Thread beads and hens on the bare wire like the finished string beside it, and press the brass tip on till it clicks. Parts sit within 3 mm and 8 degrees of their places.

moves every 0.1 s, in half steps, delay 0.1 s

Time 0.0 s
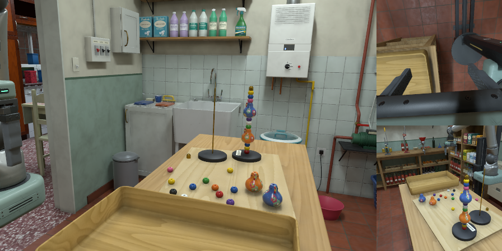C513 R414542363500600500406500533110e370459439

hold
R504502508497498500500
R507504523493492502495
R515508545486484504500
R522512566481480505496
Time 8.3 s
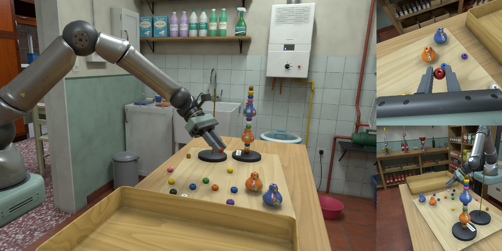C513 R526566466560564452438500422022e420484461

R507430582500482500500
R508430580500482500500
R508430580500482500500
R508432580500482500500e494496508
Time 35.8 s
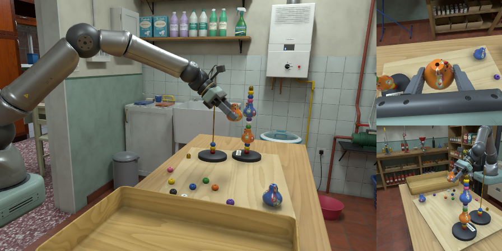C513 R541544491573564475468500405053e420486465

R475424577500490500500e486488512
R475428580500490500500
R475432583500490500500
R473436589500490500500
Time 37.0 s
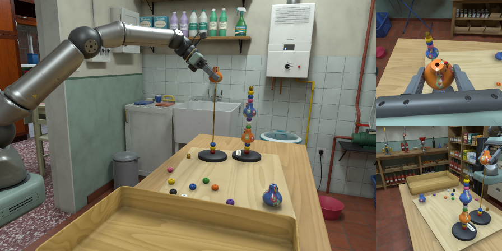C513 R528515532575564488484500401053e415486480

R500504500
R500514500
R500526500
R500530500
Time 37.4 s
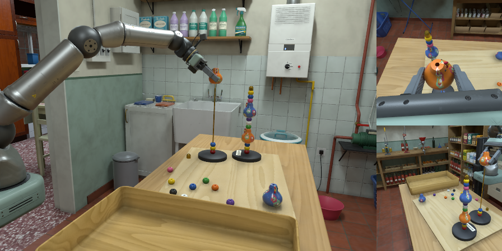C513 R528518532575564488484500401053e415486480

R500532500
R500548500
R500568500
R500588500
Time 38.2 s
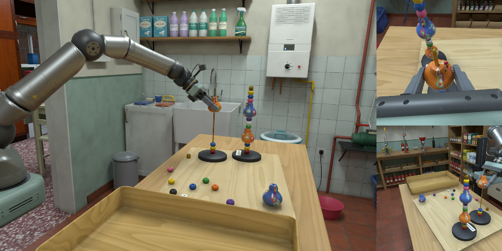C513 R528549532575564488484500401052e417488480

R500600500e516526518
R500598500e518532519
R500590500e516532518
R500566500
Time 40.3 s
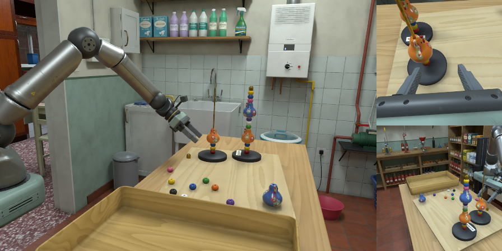C513 R509577523574564481475500403065e413486485

R479518391500528500493
R489518389499528502500
R496516389499528502494
R506516390500528500500
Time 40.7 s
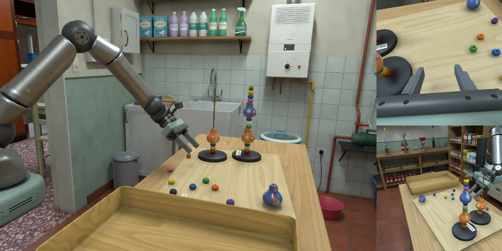C513 R505581499569564466456500410052e410482480

R519514392500528500494e521508471
R527512399499526502500
R529510416499522502500
R522506443500516500500
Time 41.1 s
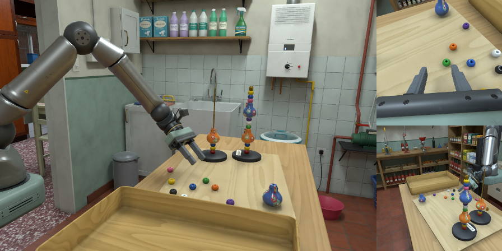C513 R509584476560564453438500421046e415483475

R514504470500508500500
hold
R501500498500500500497
hold
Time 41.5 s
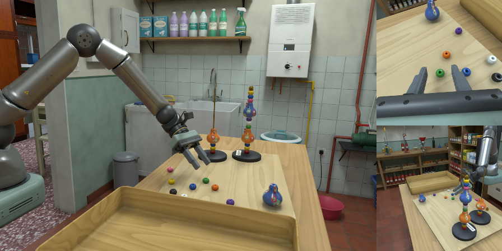C513 R512584470557564450434500425046e417485473

hold
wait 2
R505510497
R509524492
R514542488
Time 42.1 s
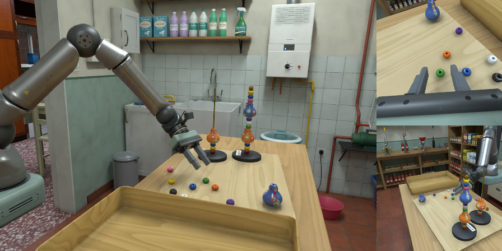C513 R512585470558564450434500425043e418486473

R517552485
R513544490
R504528495
hold
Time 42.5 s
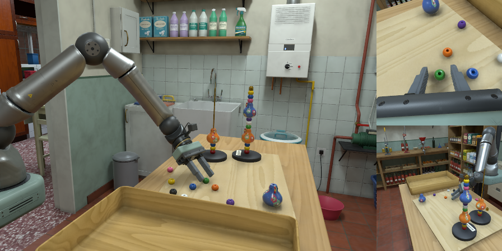C513 R515595467557564449434500425043e423492474

R500502500
hold
R500500500500500500460
R500500500500500500460
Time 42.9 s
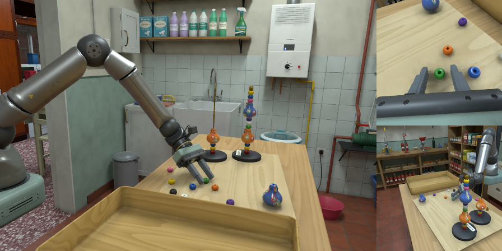C513 R515596467558564450434500425043e424492475

R500500500500500500471
hold
R500492500
R500478500
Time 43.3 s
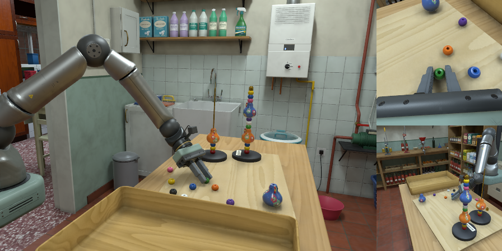C513 R515596467558564450434500425022e424492475

R501456506
R504430518500496500500e475466483
R507416533500492500500
R513414548500488500500
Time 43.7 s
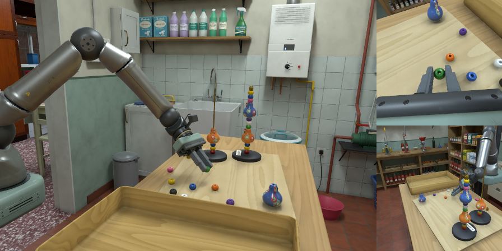C513 R516584470559564451436500423022e420488472

R516418561500484500500
R516418561500482500500
R516418561500482500500
R516420561500484500500
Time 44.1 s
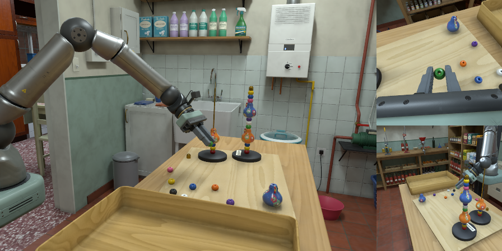C513 R519566482564565458446500416022e414481471

R516418564501484498500
R514418562501484498500
R514418562500484500500
R516420564500482500500e498498499
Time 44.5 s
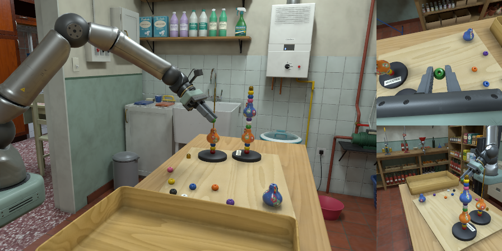C513 R522547496569564467456500410022e410478472

R516422564500482500500e503502500
R513422564500484500500e503506505
R511424570500484500500
R511424570500484497500
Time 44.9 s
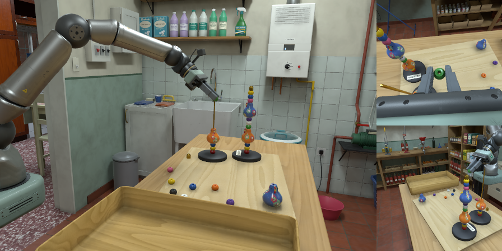C513 R525530511572565476468500405022e410478472

R510428571501482498500
R507436575500482500500
R505450565500486500500
R503470548500492500500
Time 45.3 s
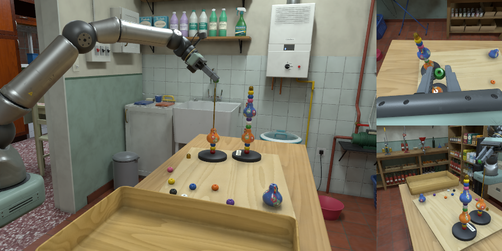C513 R527515527575565485481500402022e412482477

R502484527501496498500
hold
R499500502498498499500
R500500500
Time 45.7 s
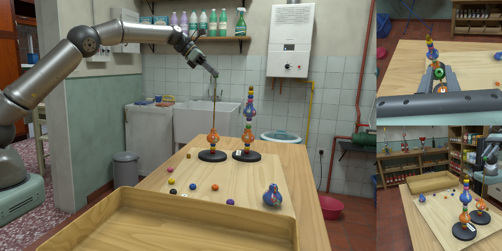C513 R527512532576564488484500401022e414485481

R500500500500500500500
R500510500
R500526500
R501538498
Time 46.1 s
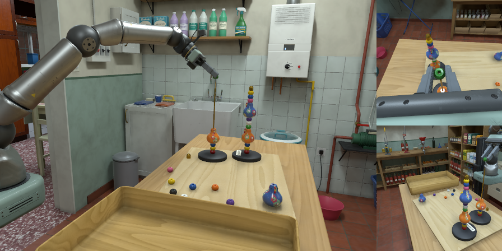C513 R527514532576564488484500401022e414485481

R501544498
R500546500
R499546502
R500556500
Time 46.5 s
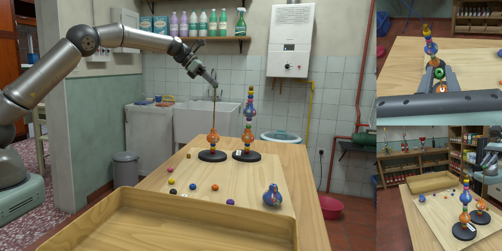C513 R527523532576564488484500401022e414485480

R500580500e510506497
R500598500
R500604500
R500602500
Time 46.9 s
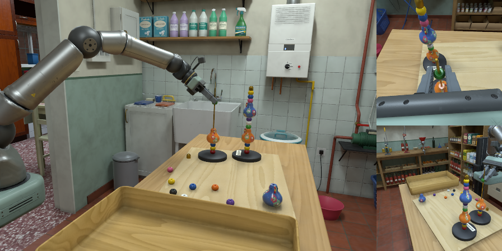C513 R527542532576564488484500401022e415486480

R500600500
R500584500
R500558500
R499532502
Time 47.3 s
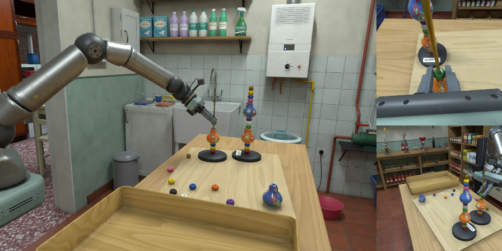C513 R527561532576564488484500401022e418490484

hold
hold
hold
hold
R501500498500500500522
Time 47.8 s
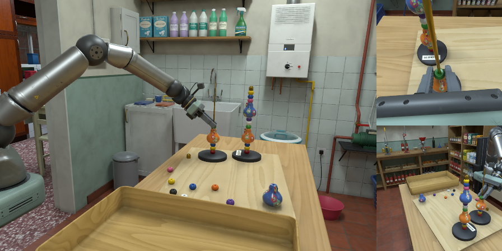C513 R527564532576564488484500401021e419492485

hold
R500500500
hold
R497498500
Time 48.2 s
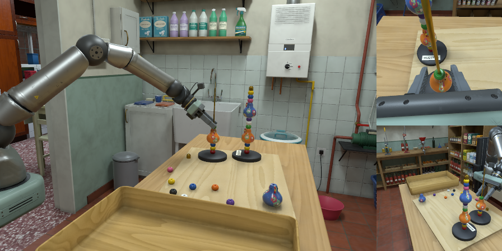C513 R527564532576564488484500401043e419492485

R483496502
R466492501500502500500
R444490487500506500500e470464489
R435494463500512500500
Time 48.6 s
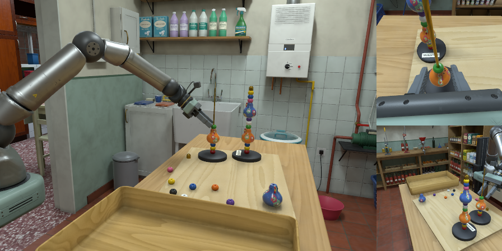C513 R522563532576564487483500401043e416489485

R448506431500522500500
R465522406500528500500
R476530392499530502500
R476528389499530502500
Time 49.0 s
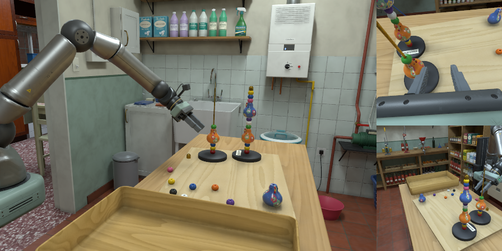C513 R511565515573564475467500406043e409481481

R476526392500532500500
R477526390500532500500e500494477
R477528390500530500500e504496475
R476528392500530500500
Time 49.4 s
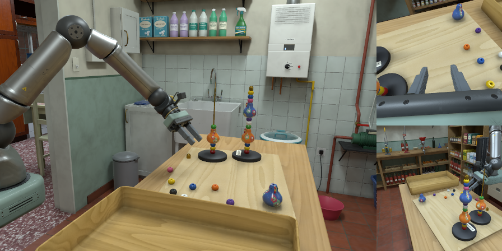C513 R506571491565564458446500416043e408479477

R475528393499530502500
R475528393499532502500
R476528392500532500500
R474528395500530500500
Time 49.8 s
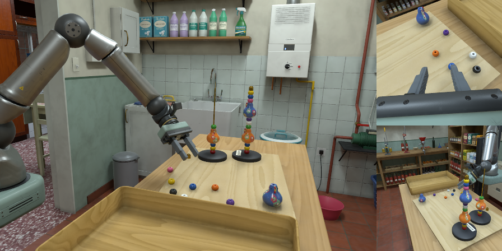C513 R501577467553564444427500431043e409478473

R475526396500530500500
R477526403500528500500e518506474
R483520425500520500500
R487512452500514500500
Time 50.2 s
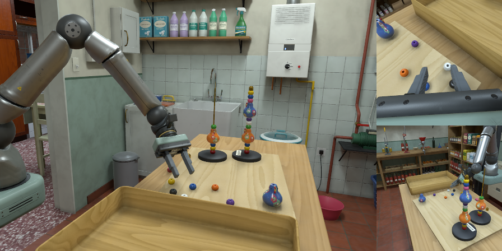C513 R496583445540564435415501448043e412479469

R493504479
hold
R500500500
hold
R500502500
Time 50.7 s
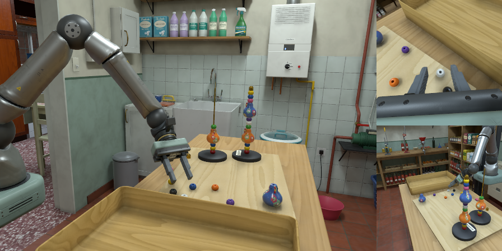C513 R495584440537564433412501452043e413480467

R504512495
R506526489
R509540482
R509550479
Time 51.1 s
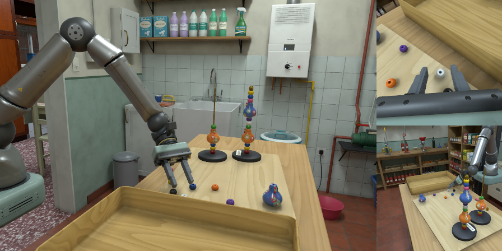C513 R496588439537564433412501452043e415481467

R507544485
R502528494
hold
R502504501
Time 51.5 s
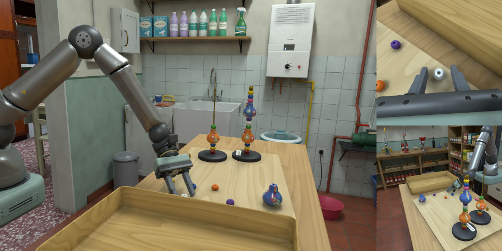C513 R497596436537564433412500452043e420487468

hold
R500500500502500501460
R500498500500500500460
R500498500500500500468
hold
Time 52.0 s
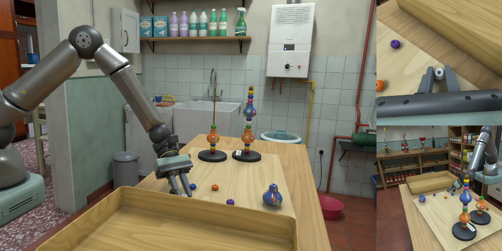C513 R497596436537564433412500452021e421487468

R500490500
R500474500
R504452511500498500500
R512428530500492500500
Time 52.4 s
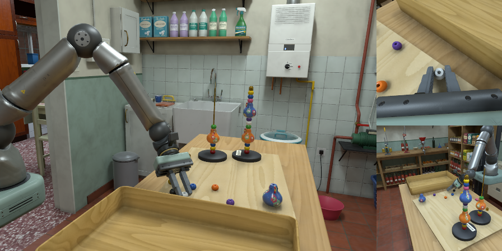C513 R497594436537564433412500452021e419485467

R519418553500486500500
R525422571500480500500
R529428582499476502500e469478501
R531428583498476499500e474482500
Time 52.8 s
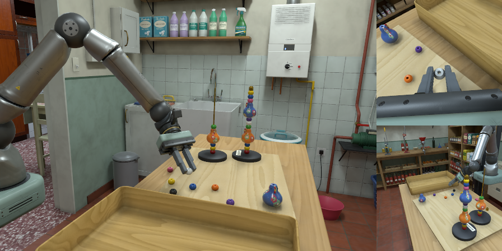C513 R501577447544565438418500443021e411478467

R532430582500476500500
R531430583500476500500
R530430585500476500500
R530430585500476500500
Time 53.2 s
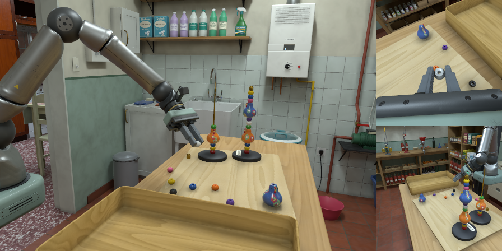C513 R508561465554564446430500429021e406474468

R530432585500476500500
R529432586501476498500
R529432586501476498500
R529432586500476500500
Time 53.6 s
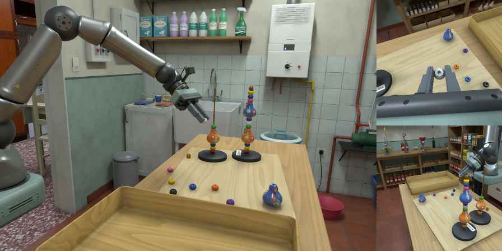C513 R514546484563565457444500417021e403473470

R527434588500476500500
R526434590501476498500
R526436590500476497500
R526436590498476499500e523522516
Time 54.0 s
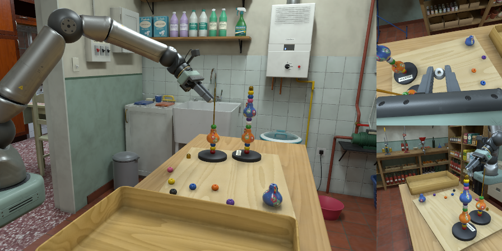C513 R520531504570565469460500408021e405475473

R525438591500476500500
R526440587501476498500
R519448576501480498500
R513464554500486500500
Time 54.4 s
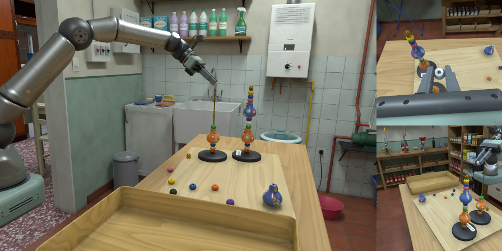C513 R525517524574564482477500403021e411481478

R509480530500492500500
R503492512
hold
hold
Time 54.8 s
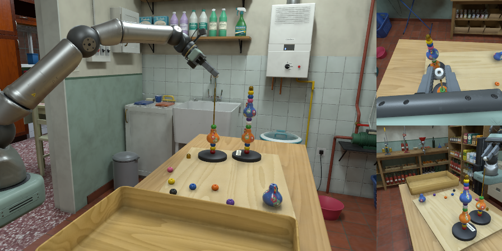C513 R527512532575565487484500401021e413485482

hold
R501516498
R500532500
R500542500
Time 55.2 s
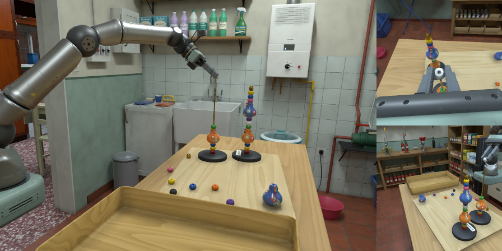C513 R527514532575564487484500401021e413485482

R500544500
R500542500
R500542500
R500560500
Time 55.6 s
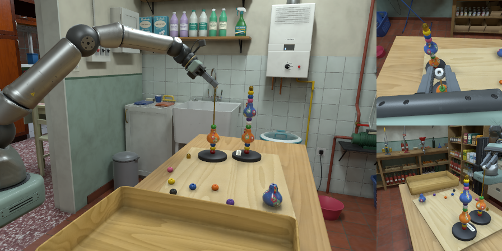C513 R527524532575564487484500401021e413485481

R500582500
R500594500
R500598500e512514504
R500596500e515518507
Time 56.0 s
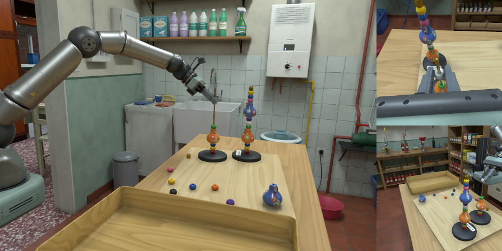C513 R527542532576564487484500401021e414486482

R500588500
R499566502
R500542500
R500518500
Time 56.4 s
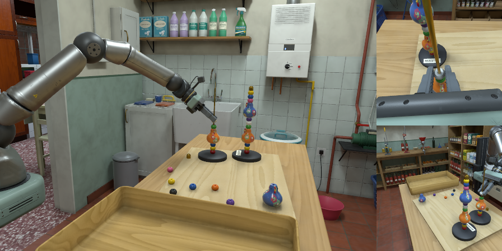C513 R527559532575564487483500401021e417490485

hold
hold
R500500500500500500523
hold
hold
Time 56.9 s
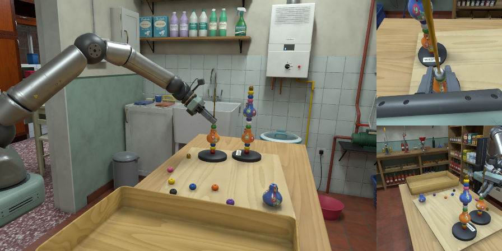C513 R527560532575564487484500401029e417491485

hold
R497498500
R483494502
R468490502
R450490489500504500500
